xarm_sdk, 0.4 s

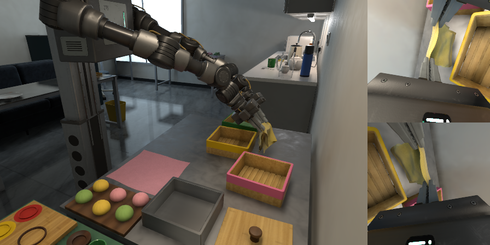R 783 -41 154, 71 -1 -70, 69 -13 71, 3. L 800 50 153, 62 -39 -68, -69 13 -71, 2. Base. Camera 711 -993 548, -25 89 -38, 96 26 -1
right.set_servo_cartesian([783.1, -40.8, 153.8, 134.7, -5.3, 84.3])
right.set_gripper_position(23)
left.set_servo_cartesian([799.8, 49.9, 152.5, -134.0, -10.7, -111.7])
left.set_gripper_position(16)
base.move(0.0, 0.0, 0.0)

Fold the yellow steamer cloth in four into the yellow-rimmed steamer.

right.set_servo_cartesian([768.5, -37.2, 132.1, 137.1, -5.7, 84.1])
right.set_gripper_position(0)
left.set_servo_cartesian([787.5, 51.6, 132.6, -136.5, -10.9, -111.1])
left.set_gripper_position(0)
